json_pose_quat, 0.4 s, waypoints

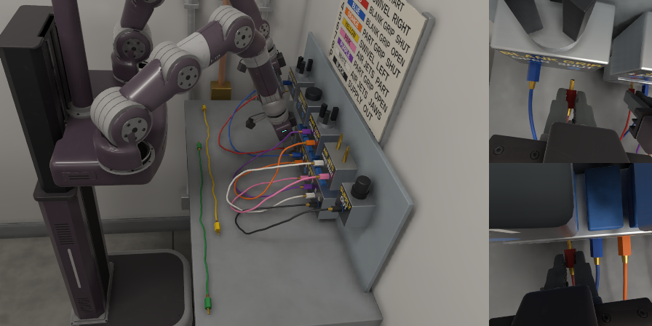R 534 63 63, 41 5 -91, 10 -99 -1, 14. L 520 220 181, 45 -1 -89, -4 -100 0, 13. Base. Camera 175 -955 888, 16 74 -65, 99 -13 9
{"right": {"position": [0.534, 0.063, 0.063], "rotation": [0.013, -0.977, -0.049, -0.208], "gripper": 0.014}, "left": {"position": [0.520, 0.220, 0.181], "rotation": [0.003, 0.972, -0.020, 0.233], "gripper": 0.013}, "base": [0.000, 0.000, 0.000]}

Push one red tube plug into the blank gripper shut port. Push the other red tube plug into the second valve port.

{"right": {"position": [0.546, 0.063, 0.064], "rotation": [0.013, -0.977, -0.049, -0.209], "gripper": 0.000}, "left": {"position": [0.530, 0.219, 0.183], "rotation": [0.002, 0.973, -0.019, 0.231], "gripper": 0.000}}
